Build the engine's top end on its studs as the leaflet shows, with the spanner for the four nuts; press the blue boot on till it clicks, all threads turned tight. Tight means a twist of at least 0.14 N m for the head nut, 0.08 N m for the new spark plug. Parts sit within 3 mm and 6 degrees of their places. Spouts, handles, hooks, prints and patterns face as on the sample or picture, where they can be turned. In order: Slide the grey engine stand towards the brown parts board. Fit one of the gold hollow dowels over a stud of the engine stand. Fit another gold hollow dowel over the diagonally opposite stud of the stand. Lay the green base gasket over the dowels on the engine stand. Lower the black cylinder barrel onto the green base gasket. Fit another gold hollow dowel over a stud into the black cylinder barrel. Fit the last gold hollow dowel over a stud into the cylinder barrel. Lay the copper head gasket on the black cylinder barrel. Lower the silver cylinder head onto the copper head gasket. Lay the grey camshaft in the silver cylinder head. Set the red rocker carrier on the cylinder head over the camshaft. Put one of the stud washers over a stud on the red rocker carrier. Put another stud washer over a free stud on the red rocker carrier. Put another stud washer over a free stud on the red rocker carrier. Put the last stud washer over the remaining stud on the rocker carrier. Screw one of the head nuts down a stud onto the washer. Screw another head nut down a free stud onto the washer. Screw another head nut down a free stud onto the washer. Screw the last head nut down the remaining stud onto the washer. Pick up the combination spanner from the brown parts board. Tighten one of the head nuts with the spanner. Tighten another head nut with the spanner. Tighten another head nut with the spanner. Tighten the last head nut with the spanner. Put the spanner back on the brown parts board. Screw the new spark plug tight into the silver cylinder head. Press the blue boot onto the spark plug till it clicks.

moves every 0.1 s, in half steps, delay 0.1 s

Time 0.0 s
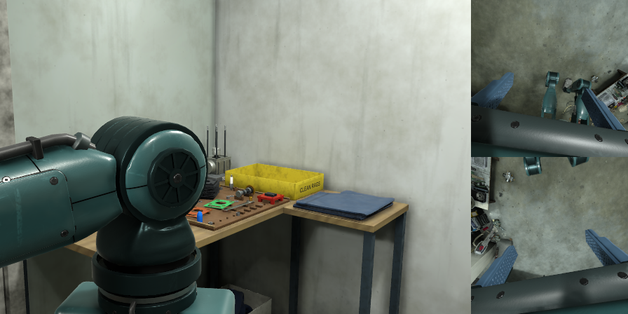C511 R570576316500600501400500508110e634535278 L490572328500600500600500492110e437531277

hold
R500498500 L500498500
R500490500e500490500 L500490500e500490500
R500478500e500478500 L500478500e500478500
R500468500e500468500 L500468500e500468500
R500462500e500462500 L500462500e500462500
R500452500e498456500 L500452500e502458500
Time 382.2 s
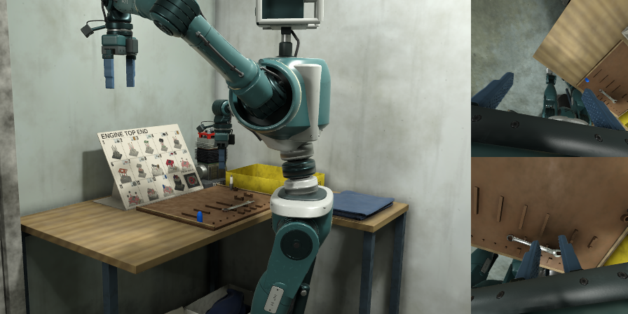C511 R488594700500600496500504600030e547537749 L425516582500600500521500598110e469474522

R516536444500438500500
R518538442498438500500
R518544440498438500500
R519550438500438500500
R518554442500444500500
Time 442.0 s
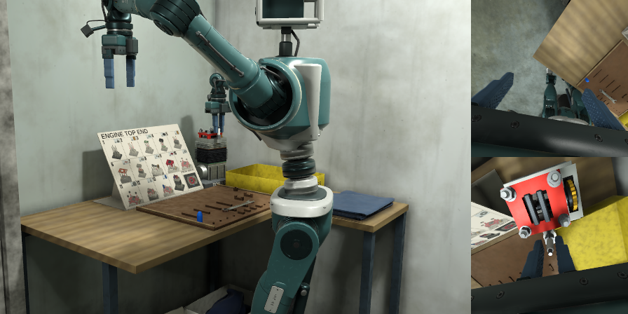C511 R480571781500600499569500573020e549523751 L425516582500600500521500598110e469474522

R502500500500392502500
R502500500498394502500
R500500500498392500500
R500500500500392500500
R500500500500394500500
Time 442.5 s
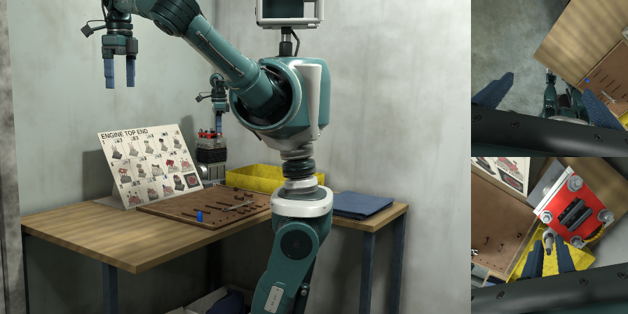C511 R480571781500600500476500597020e549523751 L425516582500600500521500598110e469474522

R500500500498394500500
R500500500498392500500
R500500500498392502500
R500500500500392502500
R500500500500396500500
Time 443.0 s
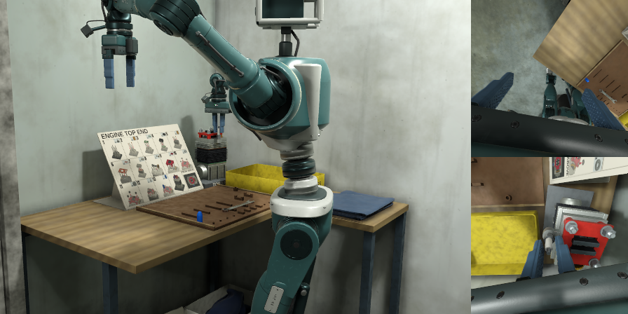C511 R480571781500600500403500523020e549523751 L425516582500600500521500598110e469474522

R500500500500410500500
R500500500498430500500
R500500500500462500500
R500500500500488500500
R500500500500498500500
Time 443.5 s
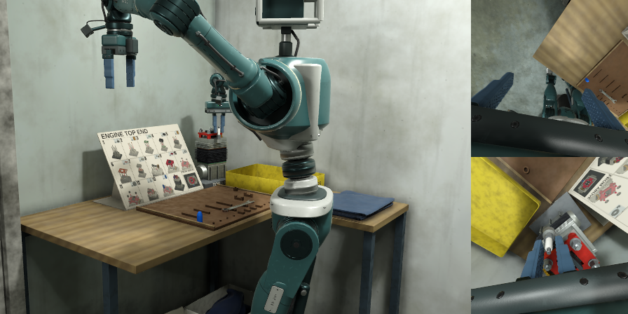C511 R481571781500600500404500472020e549523751 L425516582500600500521500598110e469474522

hold
R500500500500502500480
R500500500500506500500
R500500500500518500500
R500500500500552500500
R500500500500586500500
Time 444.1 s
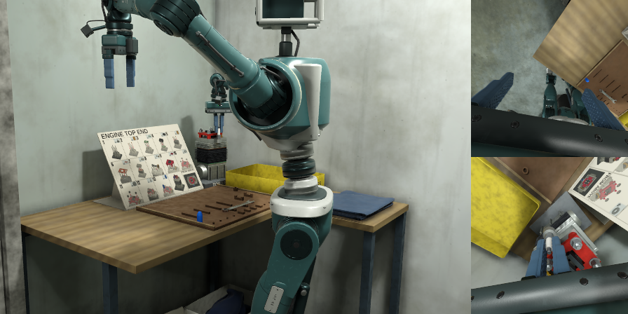C511 R481571781500600500402500482010e549523751 L425516582500600500521500598110e469474522

R500500500502604500500
R498500500502608498500
R498500500500608498500
R498500500502606498500e500496502
R498500500502606498500
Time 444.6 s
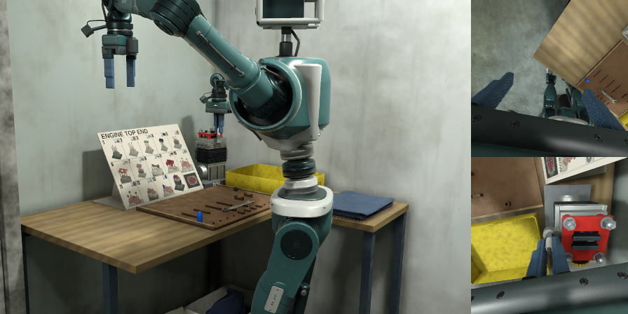C511 R481571781500600499422500563010e549524751 L426516582500600500521500598110e469474522

R498500500502608500500
R498500500502608500500
R498500502500606498500
R498500502500606498500
R498500502502608500500
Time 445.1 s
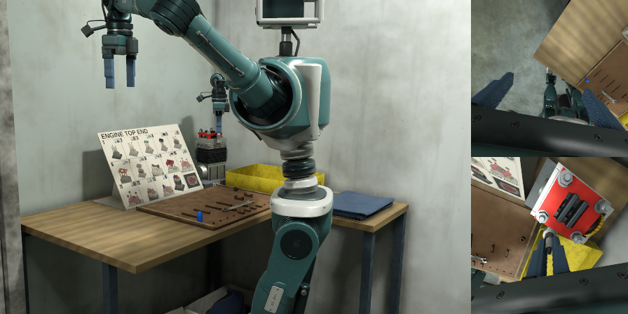C511 R481571781500600499510501600010e549523751 L426516582500600500521500598110e469474522

R498500502502608500500
R498500502502608498500
R498500502502608498500
R498500502502606498500
R498500502502606498500
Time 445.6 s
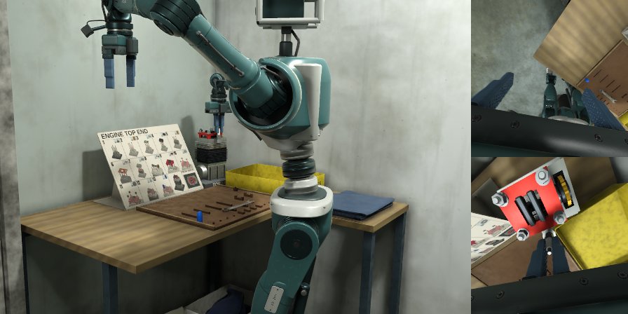C511 R481571781500600499593500537010e549523751 L426516582500600500521500598110e469474522

R500500502502608498500
R500500502502608498500
R500500502502608498500
R500500502502608498500
R500500502503606496500
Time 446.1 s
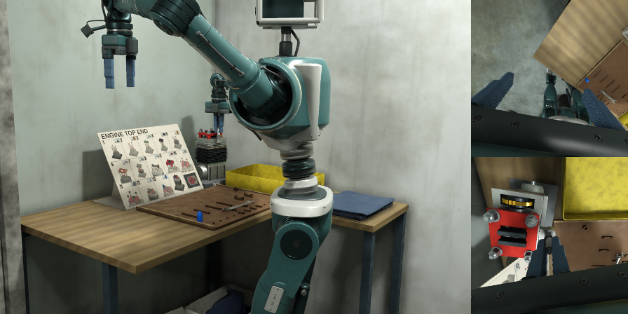C511 R480571781499600499581500442010e549523751 L425516582500600500521500598110e469474522

R500500502503606496500
R500500502502604498500
R500500502500590498500
R500500502500570498500
R500500500500540498500
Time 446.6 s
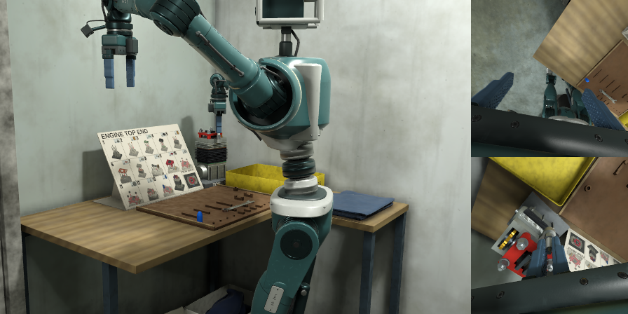C511 R480572781500600499511499401010e549524751 L425516582500600500521500598110e469474522

hold
hold
R500500500500500500500
hold
hold
R500500500500494500510
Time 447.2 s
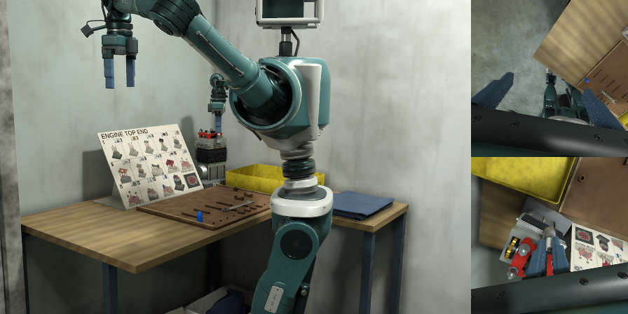C511 R480572781500600500493500400010e549524751 L425516582500600500521500598110e469474522

R500500500500482500500
R500500500500448500500
R500500500500412500500
R500500500500396500500
R500500500498394500500
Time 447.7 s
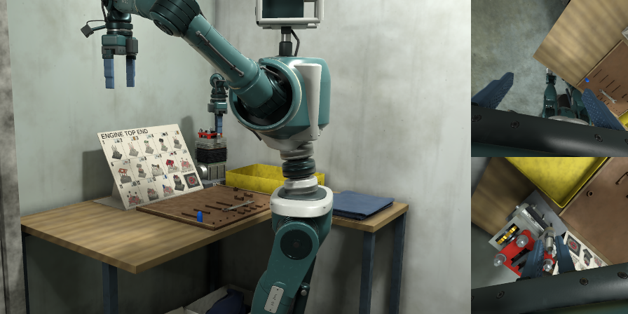C511 R480571781500600500539500408020e549524751 L425516582500600500521500598110e469474522

R500500500498392500500
R500498500500392500500
R500498500500392500500
R500500500500394500500
R500500500498394500500
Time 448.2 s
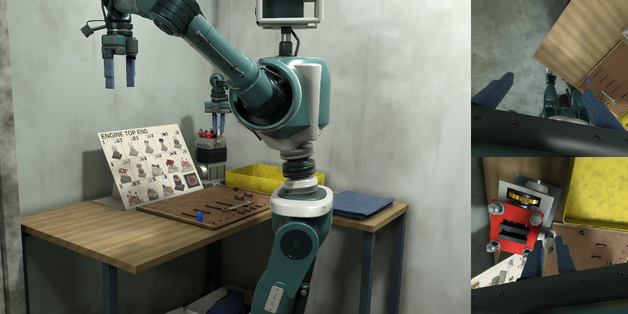C511 R480571781500600500599500483020e549524751 L425516582500600500521500598110e469474522

R500500500498392500500
R500500500500392502500
R500500500500394502500
R502500500498394500500
R500500500498392500500
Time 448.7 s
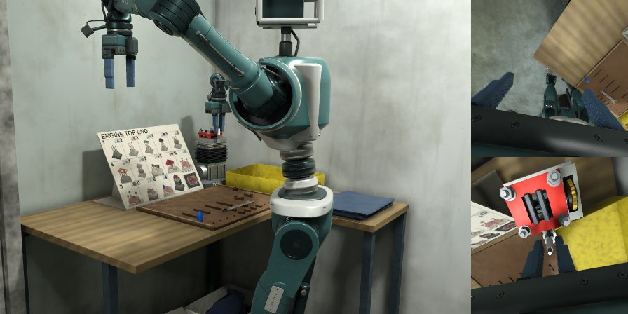C511 R481571781500600500561500579020e549524751 L425516582500600500521500598110e469474522

R500500500500392500500
R500500500500392502500
R500500500498392500500
R500500500498394500500
R498500500500394500500
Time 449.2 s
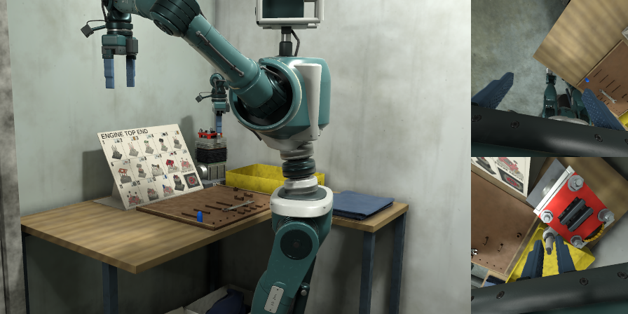C511 R480571781500600500466500594020e549524751 L425516582500600500521500598110e469474522

R500500500500392502500
R500500500498392500500
R500500500498394500500
R500500500500394500500
R502500500500396500500
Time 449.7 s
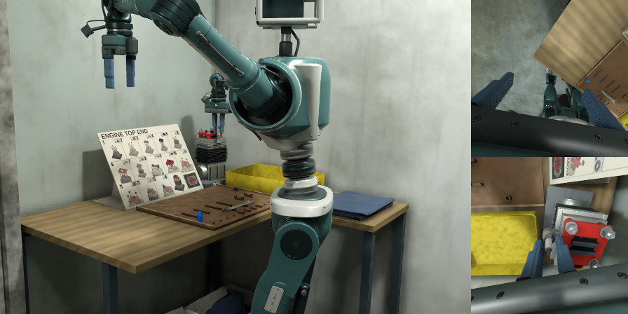C511 R480571781500600500403500523020e549524751 L425516582500600500521500598110e469474522

R500500500498410500500
R500500500498430500500
R500500500500460500500
hold
hold
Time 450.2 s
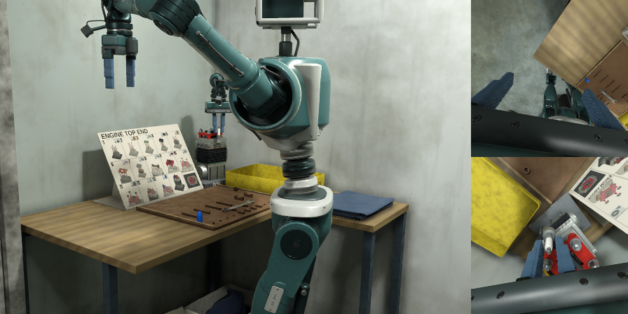C511 R480571781500600500404500471020e549524751 L425516582500600500521500598110e469474522

R500500500500506500480
R500500500500518500500
R500500500500554500500
R498500500500588500500
R498500500500604500500
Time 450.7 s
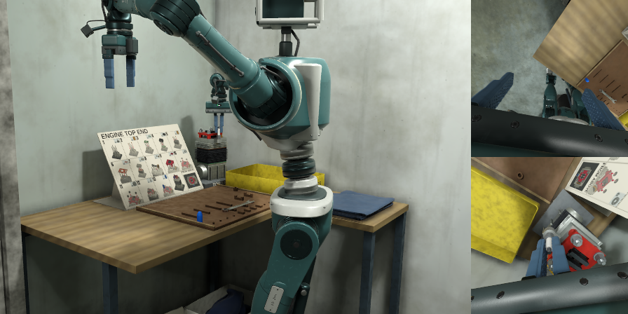C511 R481571781500600499400500508010e549524751 L426516582500600500521500598110e469474522

R498500500502606500500
R498500500502608500500
R498500500502608500500
R498500500502606500500
R498500500500606498500
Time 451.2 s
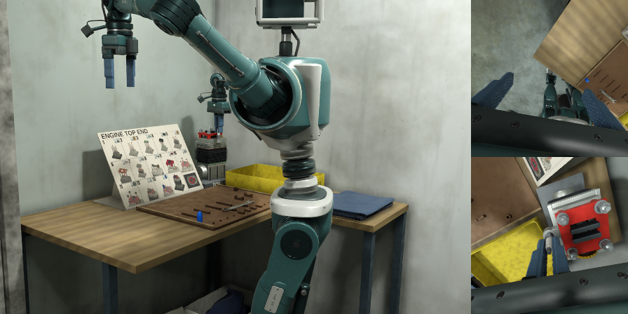C511 R481571781499600500444500583010e549524751 L426516582500600500521500598110e469474522

R498500500500608498500
R498500500502608498500
R498500502502606500500
R498500502502608500500
R498500502502608500500e500496502
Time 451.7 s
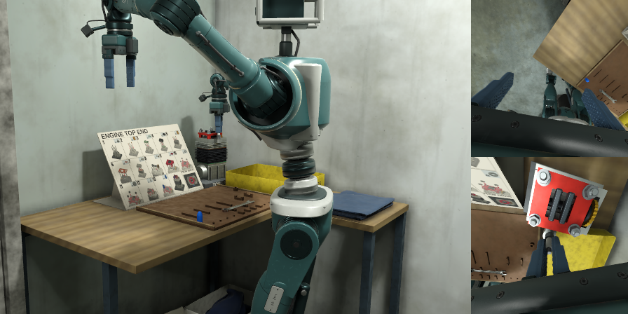C511 R481571781500600500548500588010e549524751 L426516581500600500521500598110e469474522

R498500502502608500500
R498500502502606498500
R498500502502608498500
R498500502502608500500
R498500502502608500500
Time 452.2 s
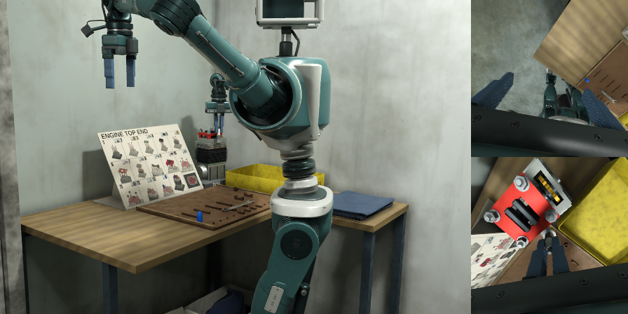C511 R481571781500600499600500508010e549524751 L426516582500600500521500598110e469474522

R498500502502606498500
R498500502502606498500
R500500502502608498500
R500500502502608498500
R500500502502608498500
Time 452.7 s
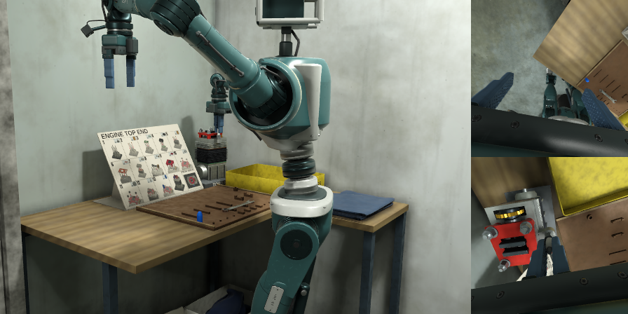C511 R481571781499600499568500427010e549524751 L425516582500600500521500598110e469474522

R500500502500604498500
R498500500500590498500
R500500500500570498500
R500500500500540498500
hold
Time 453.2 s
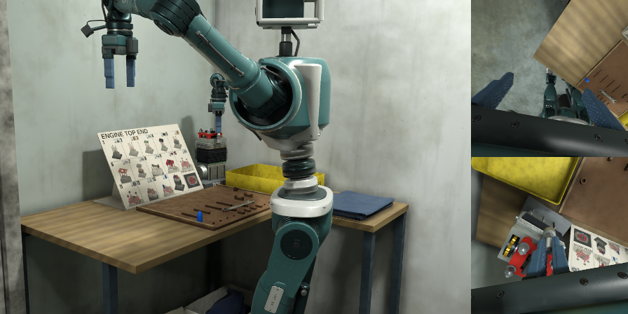C511 R481572781500600499496499400010e549524751 L425516582500600500521500598110e469474522

hold
hold
R500500500500494500510
R500500500500482500500
R500500500500448500500
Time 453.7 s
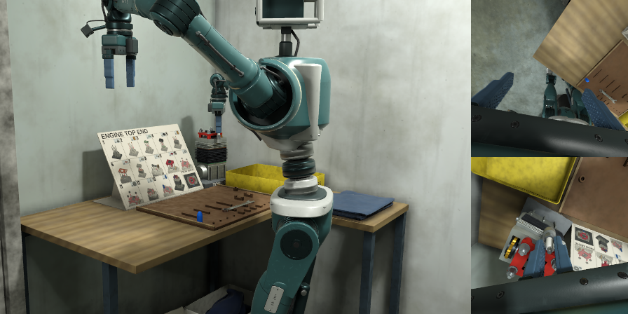C511 R481571781499600500497500400020e549524751 L425516582500600500521500598110e469474522

R500500500500412500500
R500500500498396500500
R500500500498394500500
R500500500500394500500
R500498500500392500500
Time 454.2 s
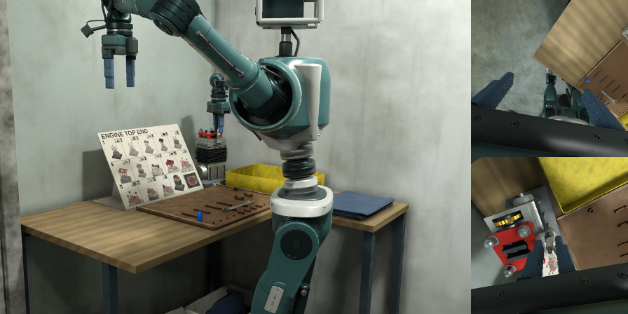C511 R480572781500600499571500430020e549525751 L425516582500600500521500598110e469474522

R500498500500392500500
R500500500500392500500
R500500500500392500500
R500500500498394500500
R500500500498394500500
